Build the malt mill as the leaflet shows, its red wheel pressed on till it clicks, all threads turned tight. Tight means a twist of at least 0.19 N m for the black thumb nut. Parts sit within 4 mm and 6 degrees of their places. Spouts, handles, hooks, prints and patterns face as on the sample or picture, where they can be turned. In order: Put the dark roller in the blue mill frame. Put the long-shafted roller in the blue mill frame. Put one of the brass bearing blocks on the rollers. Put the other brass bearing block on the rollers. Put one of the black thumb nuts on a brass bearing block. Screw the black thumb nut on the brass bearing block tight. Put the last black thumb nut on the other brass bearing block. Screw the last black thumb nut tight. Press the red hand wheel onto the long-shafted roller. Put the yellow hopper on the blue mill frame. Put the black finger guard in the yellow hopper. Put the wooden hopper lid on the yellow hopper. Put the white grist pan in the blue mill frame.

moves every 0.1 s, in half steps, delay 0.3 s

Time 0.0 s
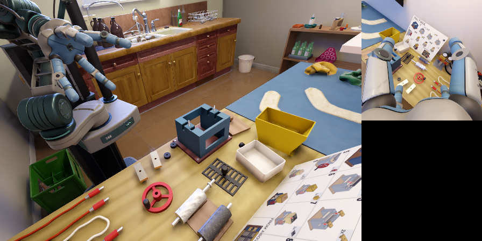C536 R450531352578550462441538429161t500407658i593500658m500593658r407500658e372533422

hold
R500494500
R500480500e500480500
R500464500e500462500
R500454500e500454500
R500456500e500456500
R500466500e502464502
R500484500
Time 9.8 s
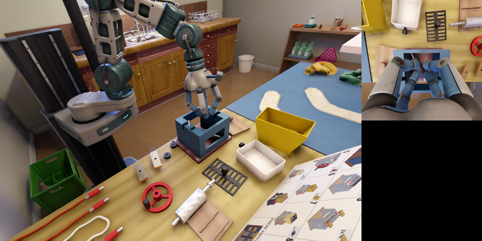C536 R517590381516597480402518509018t500481657i516500657m500518657r483500657e445493408

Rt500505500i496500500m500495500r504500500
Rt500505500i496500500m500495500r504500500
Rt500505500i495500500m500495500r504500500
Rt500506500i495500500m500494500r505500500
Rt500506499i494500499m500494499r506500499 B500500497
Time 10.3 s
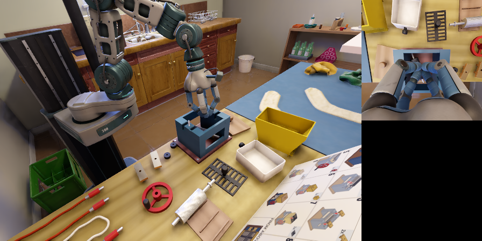C536 R517590381516597480402518509006t500488658i512500658m500512658r487500657e445493408

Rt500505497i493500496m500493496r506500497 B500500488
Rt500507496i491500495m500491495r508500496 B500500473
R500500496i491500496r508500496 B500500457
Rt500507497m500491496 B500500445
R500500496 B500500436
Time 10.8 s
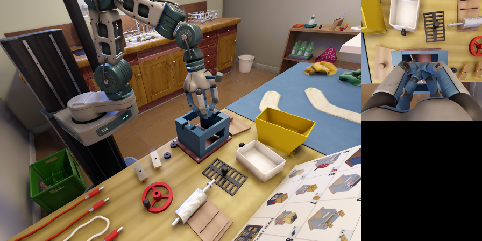C536 R516590376515597479402518513002t500490659i511500659m500511659r489500658e445493406

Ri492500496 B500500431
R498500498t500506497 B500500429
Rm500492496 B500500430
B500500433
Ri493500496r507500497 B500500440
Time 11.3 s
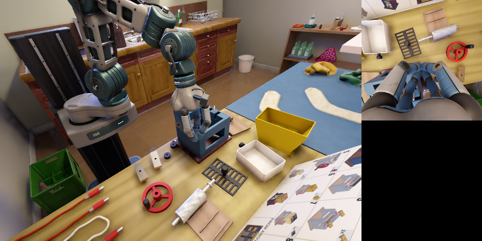C536 R501590344509597476408518536002t500490659i511500659m500511659r489500659e440493390

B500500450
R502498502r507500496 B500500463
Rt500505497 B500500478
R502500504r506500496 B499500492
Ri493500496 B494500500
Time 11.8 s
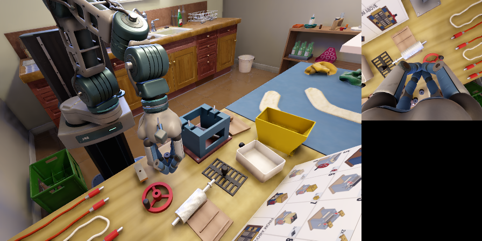C536 R483590320504597475418518554002t500490659i511500659m500511659r489500659e433493377

Rm500493496 B485500501
B474500501
Rr506500497 B465500500
Ri494500496 B456500500
Rt500504497 B449500499
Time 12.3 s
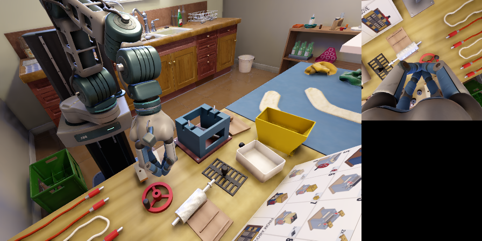C536 R479590324504597475419518556002t500490658i511500658m500511659r489500658e430493383

Ri494500497 B442500499
B437500499
B434500500
B433500500
Ri494500497 B433500499
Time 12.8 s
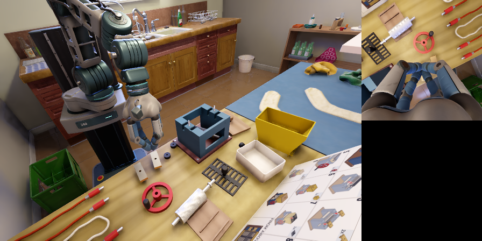C536 R467590350504597475419518556003t500489658i511500658m500511659r489500658e417493409

Rt500504498m500494496 B435500499
Rr505500497 B438500499
B442500500
B449500500
Ri495500497 B457500500
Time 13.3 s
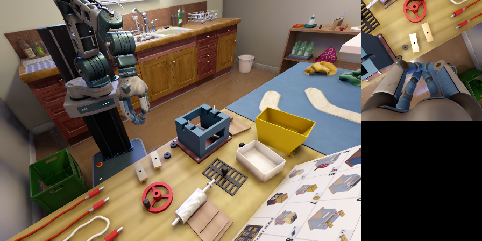C536 R451590386504597475419518556003t500489658i511500658m500511658r489500658e402493441

B465500499
Rm500494497 B474500499
B484500500
hold
Rt500501500i499500500m500498500r502500500
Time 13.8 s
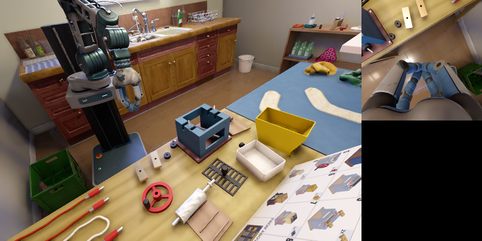C536 R442590403504597474419518556003t500489658i511500658m500511658r489500657e393493462

hold
hold
Rt500499499i501500499m500500499r500500499
Rt500501497i497500496m500495496r504500496
Ri497500497
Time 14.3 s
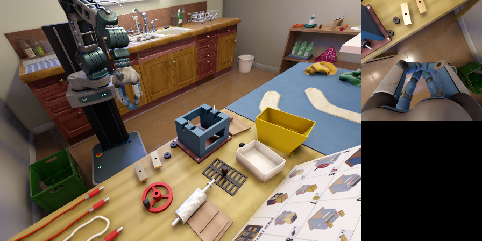C536 R442590404504597475419518556005t500488658i512500658m500512659r488500658e393493463

hold
Rr504500498
Ri497500499m500496498
hold
Rt500485501i511500500m500510500r490500500
Rt500482501i510500500
Rt500484501i510500500m500509500r482500505
Ri510500500m500510500r480500506
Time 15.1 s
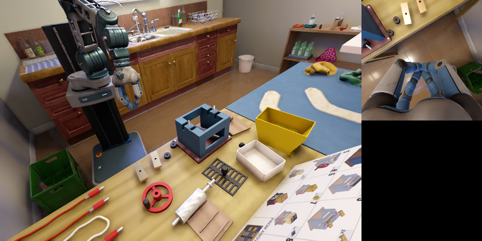C536 R442590404504597475419518556014t500481657i516500657m500514657r485500656e393493463

Rt500498500i511500500m500510500r480500505
Ri511500500r480500503
Rt500501500i511500501r480500502
Rr480500501
Rr480500500
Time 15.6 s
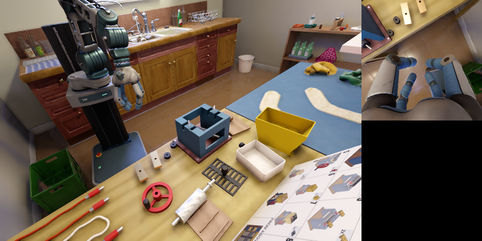C536 R442590404504597475419518556038t500470657i530500657m500527657r461500662e393493463

Rt500501500m500499500r480500499
Rr480500498
Rr480500496
Rr483500496
Rr487500497
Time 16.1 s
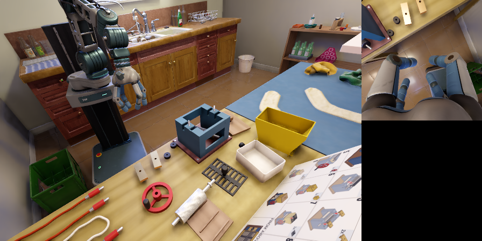C536 R442590404504597475419518556038t500471657i537500657m500529657r432500663e393493463

R502502500500496498500
R504504502498492498500r494500499
R508508503496486496500r494500499
R515510506493480495500r494500499
R517514506491476493500r495500499
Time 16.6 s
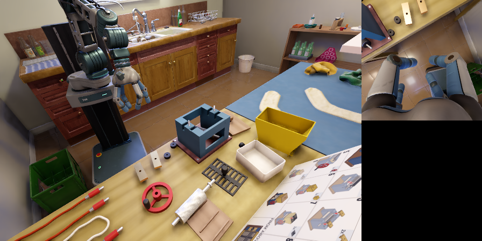C536 R442590404505596474418519553038t500472657i537500657m500528657r413500659e392493463

R519516506489470491500
R521518508487468491500
R521518508485468494500
R523518507485468494500
R523518507485468492500
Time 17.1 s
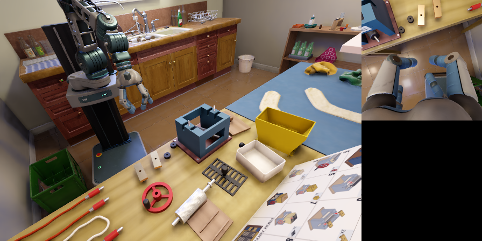C536 R447594406517593469409527531038t500472657i537500657m500528657r406500657e391492464

R521518506483468492500
R521518508481468494500
R521518508479470494500
R523518507479470494500
R521518506479472496500
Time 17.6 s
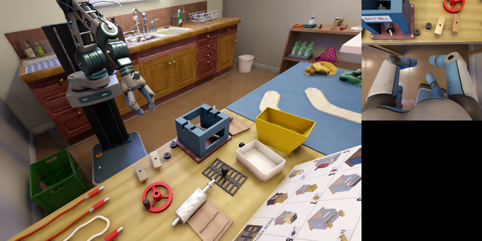C536 R455600408534586462407535495038t500472657i537500657m500528657r406500657e391492463

R521520506479472496500
R523520507477472497500
R523520507475472497500
R523520507475474497500
R523520507475474497500e546516499
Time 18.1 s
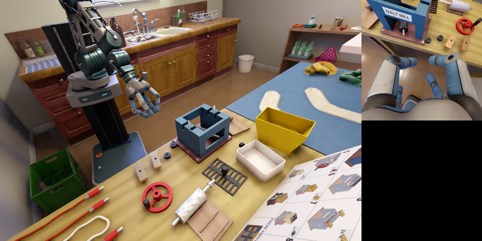C536 R460604409546577456412535468038t500472657i537500657m500528657r406500657e397494460

R521520508473476497500e548520500
R521518510471478497500e547522490
R521518506473478497500e546526479
R521518504471478497500e546532477
R523520507470478497500
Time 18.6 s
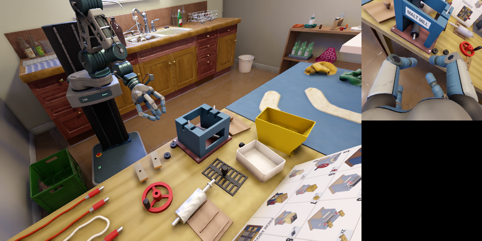C536 R467609411558565451423525441038t500472657i537500657m500528657r406500657e408499458

R525520507470480497500
R530522501471480495500
R536526494471480493500
R543530487473482489500
R550532480478484484500
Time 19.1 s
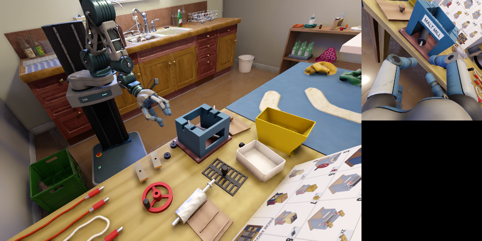C536 R474614412569550448437508423038t500472657i537500657m500528657r406500657e421509452

R548530478484486482500
R542526477488490483500
R530518482493492489500
R519510490495494493500
hold
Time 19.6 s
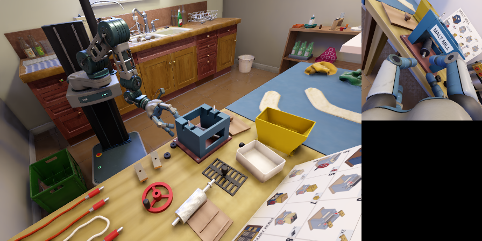C536 R486621407581531450448500415038t500472657i537500657m500528657r406500657e433529441

hold
R500500502
hold
hold
R509500495500502500500
R519500490500506500500
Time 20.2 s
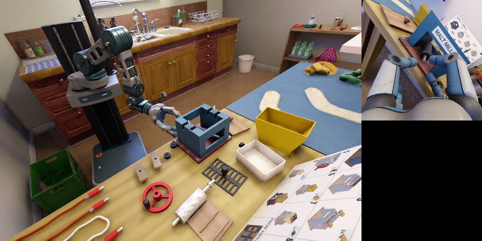C536 R488622406583527452450500413038t500472657i537500657m500528657r406500657e433532439

R525502487500508500500
R529502487500508500500
R530502482500508500500
R530500484500508498500
R525500487500508498500
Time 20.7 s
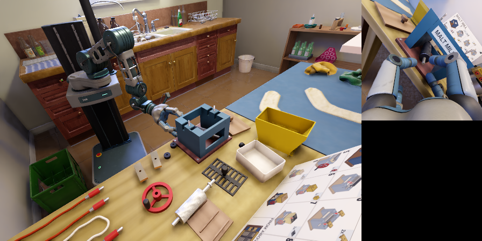C536 R494623403581527448446500416038t500472657i537500657m500528657r406500657e435533442

R519500490500506500500
R513502492500504500500
R509500493
R506500497500502500500
hold
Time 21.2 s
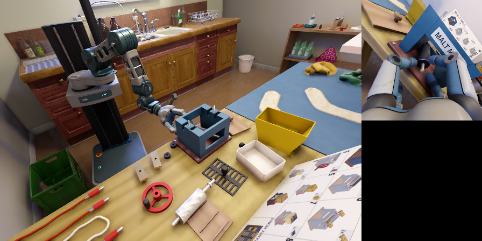C536 R499623400578526444442500419038t500472657i537500657m500528657r406500657e437535446

hold
hold
Rt500511500m500492501
Rt500511503
Rt500511502m500492501
Rt500511499m500492500
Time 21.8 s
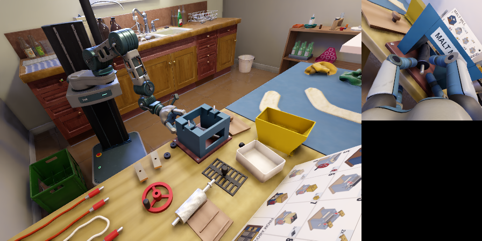C536 R500623399578526443441500419037t500472657i537500657m500528657r406500657e437536447

Rt500513496m500492500
Rt500518494m500492500
Rt500520492m500492500
Rt500522490m500492500
Rt500520488m500488497
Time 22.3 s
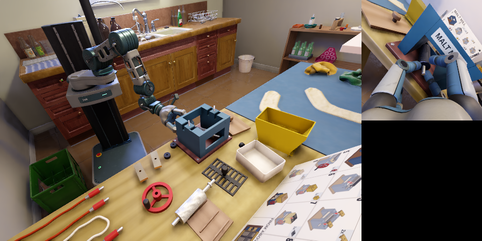C536 R500623400578526443441500419014t500488659i537500657m500520660r406500657e437536447

Rt500505495
Rt500495499
Rt500487502
hold
Rt500494505
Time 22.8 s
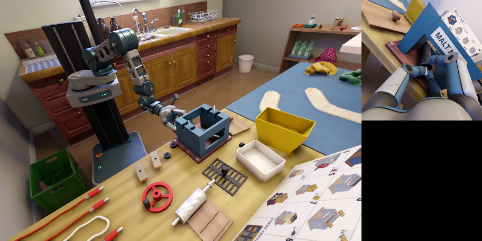C536 R500623399578526443441500419004t500500653i537500657m500523664r406500657e437536447

Rt500498505m500493498
R500498502t500505502m500493498
Rt500505502m500492498
Rt500507499m500492497
Rt500507496m500491497
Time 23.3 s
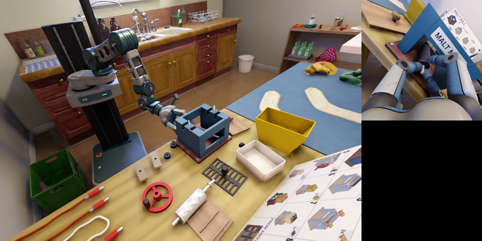C536 R500623399578526443441500419007t500488659i537500657m500514661r406500657e437535447

hold
hold
R496500504
R495500509500502500500
R491500513
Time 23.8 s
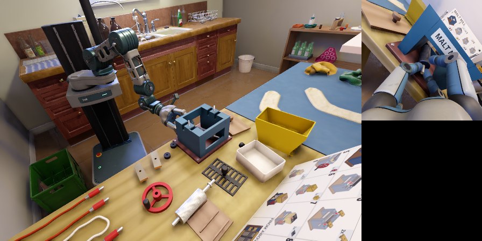C536 R500623400578526443441500419006t500490659i537500657m500514662r406500657e437535447

R488500518500504500500
R482500522500506500500
R481498526500506500500
R481500526500506500500
R483500524500506500500
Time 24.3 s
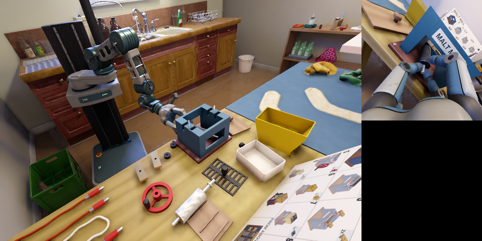C536 R498623403576526441439500421006t500491659i537500657m500515662r406500657e437535452

R483500526500506500500
R483500524500506500500
R484500520500506500500
R486500518498506500500
R490500515
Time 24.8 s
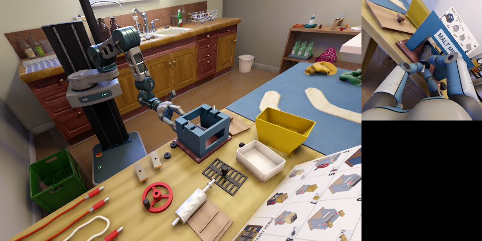C536 R494623409574526438435500424006t500491659i537500657m500515663r406500657e436536462

R491500511500502500500
hold
hold
hold
hold
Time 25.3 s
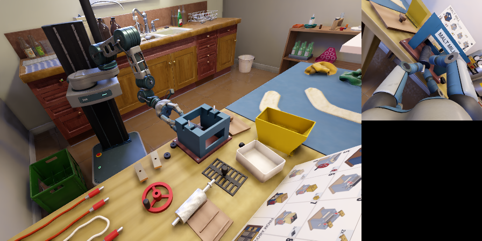C536 R491623413572526435433500426006t500491659i537500657m500515663r406500657e435536469

hold
hold
hold
R500500498
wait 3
Rt500489499m500508500
hold
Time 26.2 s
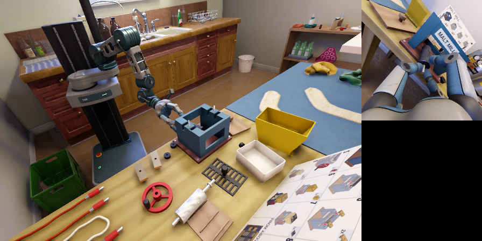C536 R491623412572526435433500426005t500491659i537500657m500515663r406500657e435536468

Rt500489498m500508500
Rt500489497m500508500
R498500500t500485499m500508499
Rt500484501m500508499
Rt500489502m500508499
Rt500495501m500508499
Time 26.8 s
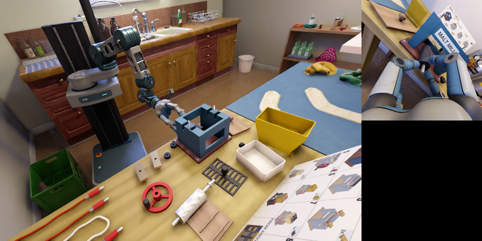C536 R491623412572526435433500426033t500474656i537500657m500526662r406500657e435537468

Rm500508498
Rm500508498
Rm500504498
Rm500500498
Rm500498498
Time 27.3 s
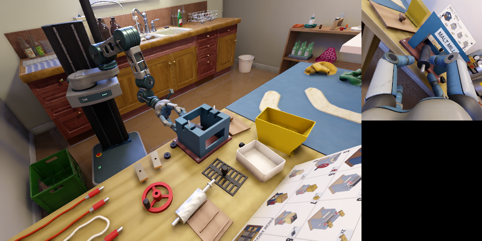C536 R491623412572526435433500426055t500463657i537500657m500537660r406500657e435537468

R504500498
R511500491
R516500484500498500500
R522500479500496498500
R526502477498494498500
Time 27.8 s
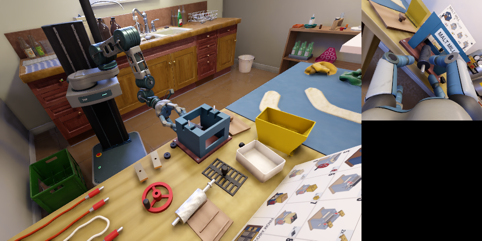C536 R492623412572526435433500426055t500463657i537500657m500537658r406500657e435537468

R529502474498494498500
R529500474
R526502477500496500500
R522502481500496500500
R518504484
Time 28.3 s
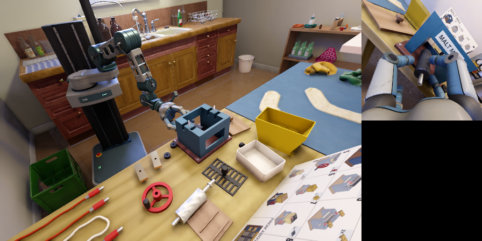C536 R499623405574524438436500423055t500463657i537500657m500537657r406500657e437538460

R515502488500498500500
R509502495
R505500493
R502500498
hold
